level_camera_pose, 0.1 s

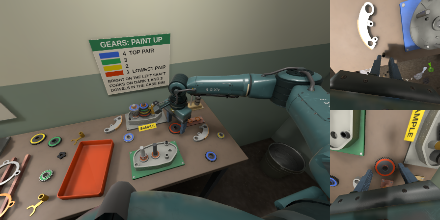R 48 467 394, 0 100 1, -64 0 76, 73. L -762 447 -15, -1 100 0, 98 1 -20, 22. Base. Camera 496, 0 69 72, 100 0 0
R512617349500600501436500576073 L310612246499600500598501480022 B500500500

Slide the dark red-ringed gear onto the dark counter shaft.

R512619349500600500435500576073
